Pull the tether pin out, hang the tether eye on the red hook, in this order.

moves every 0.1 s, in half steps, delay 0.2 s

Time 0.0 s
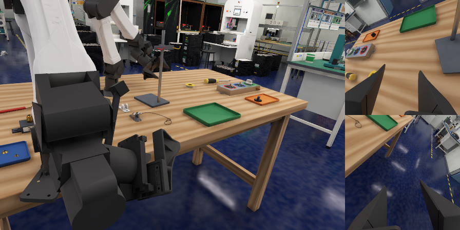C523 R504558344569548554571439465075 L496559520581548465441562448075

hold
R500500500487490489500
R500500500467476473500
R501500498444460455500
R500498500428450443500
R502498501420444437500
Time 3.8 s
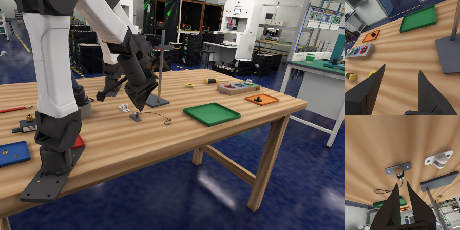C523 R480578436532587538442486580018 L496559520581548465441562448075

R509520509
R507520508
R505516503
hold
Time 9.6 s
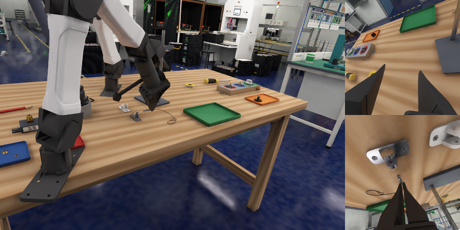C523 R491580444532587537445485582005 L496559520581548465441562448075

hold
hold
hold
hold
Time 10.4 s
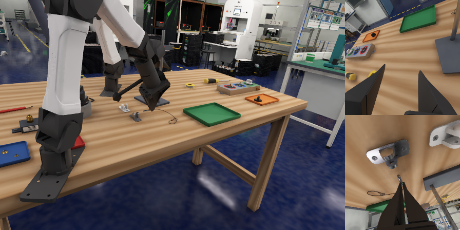C523 R491580444532587537445486582005 L496559520581548465441562448075

R499510428486532491500
R499512442488530492500
R500516458492524494500
R500512478495514497500
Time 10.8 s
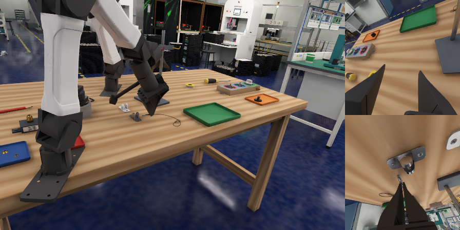C523 R491582432542588523460495592005 L496559520581548465441562448075

hold
hold
hold
hold
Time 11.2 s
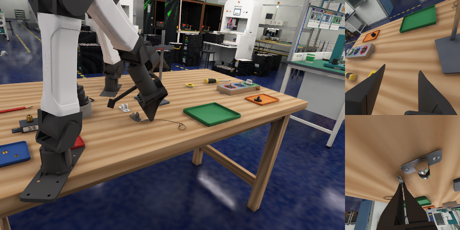C523 R491584429545588517468498595005 L496559520581548465441562448075

hold
hold
hold
hold
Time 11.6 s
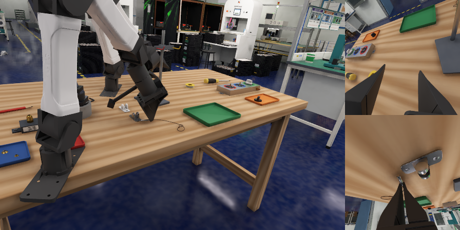C523 R491584429545588517468498595005 L496559520581548465441562448075

hold
hold
hold
hold
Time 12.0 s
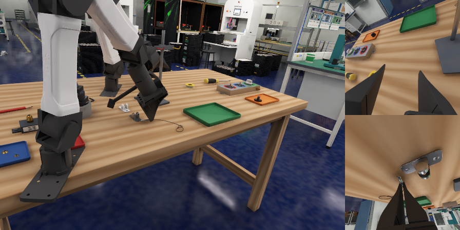C523 R491584429545588517468498595005 L496559520581548465441562448075

hold
hold
R499500497500500500516
hold
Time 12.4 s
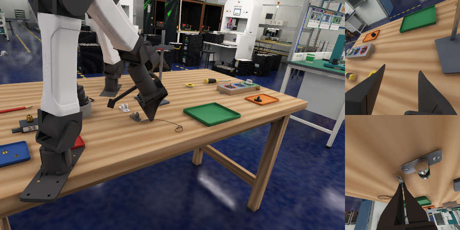C523 R491584429545588517468498595005 L496559520581548465441562448075

hold
hold
R498500499
hold
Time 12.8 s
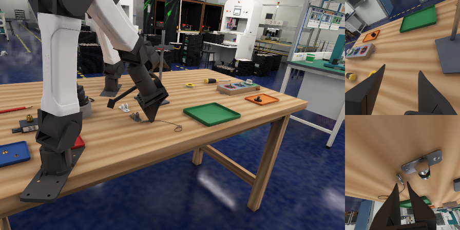C523 R491584428545588517468498595021 L496559520581548465441562448075

hold
R503482504501498498500
R508464506501494498500
R521456501500482500500
R531458495500470500500
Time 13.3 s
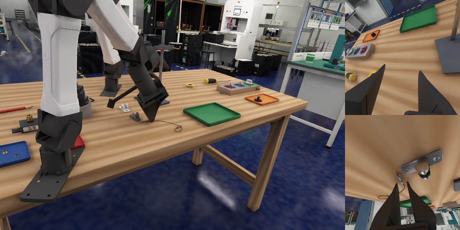C523 R491583428545588517467498595021 L496559520581548465441562448075

R543468485499466502500
R549476481499464502497
R552480480499462502500
R552484480500462500500
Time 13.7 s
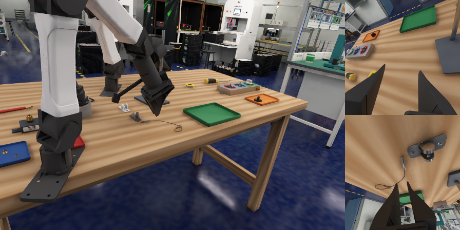C523 R497577427540588524451499587021 L496559520581548465441562448075

R552496480499464502500
R549508481496464503500
R544516483496468503500
R533516487497476501500
